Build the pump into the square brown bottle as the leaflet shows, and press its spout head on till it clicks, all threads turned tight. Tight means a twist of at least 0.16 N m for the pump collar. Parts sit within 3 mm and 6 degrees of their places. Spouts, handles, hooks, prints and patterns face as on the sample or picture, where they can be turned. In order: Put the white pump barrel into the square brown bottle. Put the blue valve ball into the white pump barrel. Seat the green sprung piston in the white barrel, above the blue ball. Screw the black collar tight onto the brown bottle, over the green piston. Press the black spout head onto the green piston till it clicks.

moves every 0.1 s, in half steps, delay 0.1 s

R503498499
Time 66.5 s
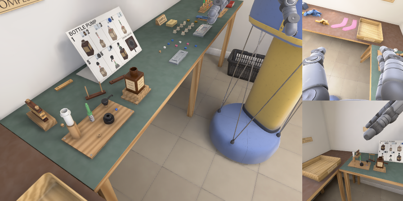C544 R558545367465565432409493540152t500408677i515590678m485590678e527475513

B502502500
B508506500
B516512500
B523519500
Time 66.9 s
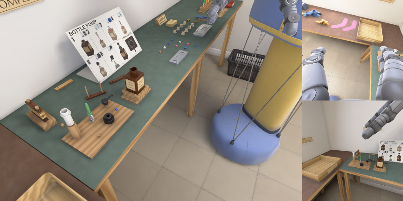C544 R557545365465564432409493540152t500408677i515590678m485590678e526476512

B530525500
B536529500
B541533500
B545536500
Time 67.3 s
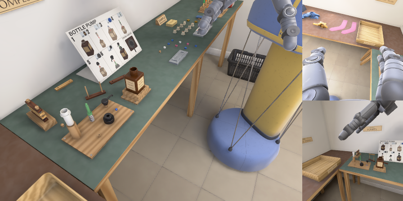C544 R548545349465565432409493540152t500408677i515590678m485590678e518476497

B547538500
B548539500
B548539500
B547537500
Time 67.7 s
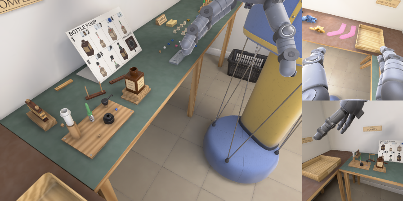C544 R535545326465565432409493540152t500408677i515590678m485590678e506476475

B544535500
B539532500
B533528500
B528522500
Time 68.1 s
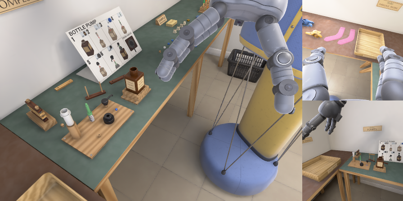C544 R523545306465565432409493540152t500408677i515590678m485590678e494475455

B520516500
B512510500
B505504500
hold
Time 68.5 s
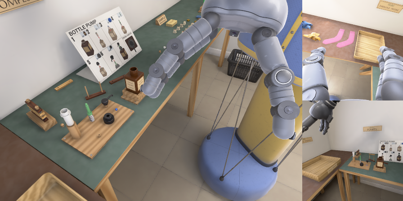C544 R519545297465565432409493540152t500408677i515590678m485590678e488475445

hold
hold
hold
hold
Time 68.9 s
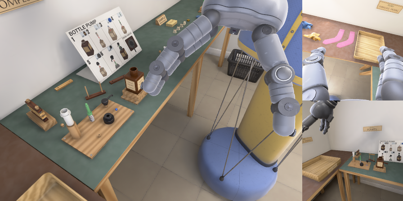C544 R519545298465564432409493540152t500408677i515590678m485590678e488475444

hold
hold
hold
hold
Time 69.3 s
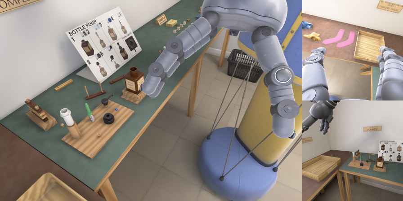C544 R519545298465565432409493540152t500408677i515590678m485590678e488475444

hold
hold
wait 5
R503500499t500501500i500499500m500499500
R497502501500502500500t500509500i500491500m500491500
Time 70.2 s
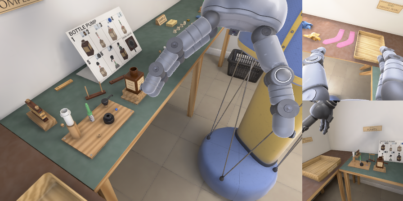C544 R518545298465565432409493540152t500408677i515590678m485590678e488475444

R490504504501504498500t500512500i500488500m500488500
R482508508503506497500t500511499i500489499m500489499
R471512512504506495500t500508499i500490499m500490499
R460518518504510495500t500507500i500489500m500489500
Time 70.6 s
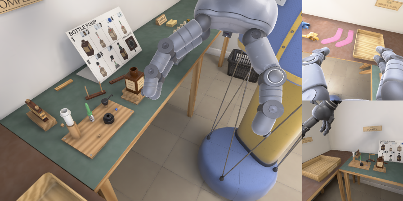C544 R515547299464566434410494543133t500421677i515577678m485577678e487476445

R451524525505514493500t500506500i500488500m500488500
R448526526505514493500t500506500i500488500m500488500
R444528527505514493500t500507500i500488500m500488500
R443528529506514491500t500508500i500488500m500488500
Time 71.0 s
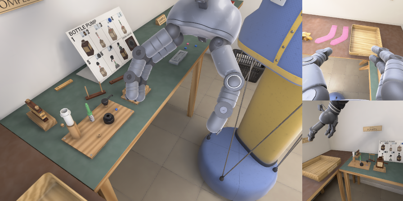C544 R504553305462570440414497551110t500429677i515562678m485562678e485479450

R445530529506516491500t500508500i500488500m500488500
R445528529505516493500t500509500i500488498m500488498
R447528530505514493500t500509500i500488492m500488492
R447528530505514493500t500510500i500488487m500488487
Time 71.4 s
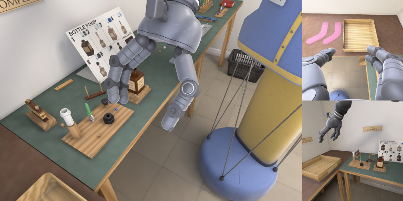C544 R491560312460574447420500560085t500439677i515547677m485547677e482484455

R446530532505514493500t500510500i500488485m500488485
R445530534505514493500t500510497i500491490m500491490
R448528533503514493500t500512490i500497495m500497495
R448528533503514493500t500512485i500498498m500498498e492518525
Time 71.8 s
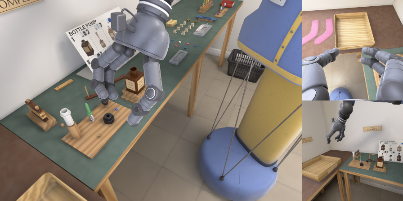C544 R478567319459578453427503568058t500452675i515533661m485533661e479488461

R447530535505514493500t500512485
R450528533504514495500t500509495i500497499m500497499
R450530533502514494500t500510502i500490497m500490497
R449530535503514493500t500496504i500500501m500500501
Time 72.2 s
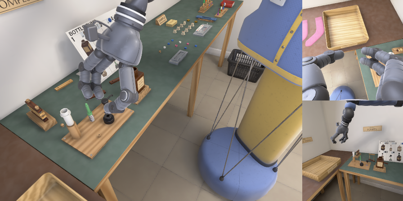C544 R466574327459582459434505575041t500467661i515531660m485531660e478492466

R449530535503514493500t500498497i500502501m500502501
R451530536502514494500t500502494i500502501m500502501
R451530536502512494500t500502496i500502500m500502500
R451530536502512494500
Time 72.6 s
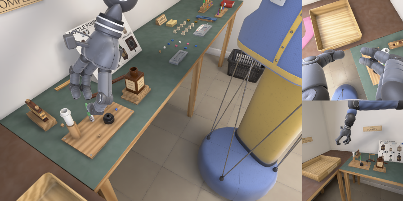C544 R455581335460585465443507582039t500468659i515530660m485530660e476497471

R451530536503514493500
R450532538503514493500
R450532538502512494500
R452532539502512494500
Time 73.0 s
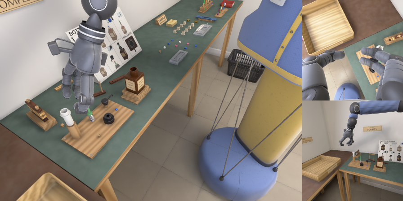C544 R443588344462587470451508587040t500468659i515531660m485531660e475502476

R451530541502512494500
R453530541502512494500
R454530539502512494500
R454532539503512493500e497516512
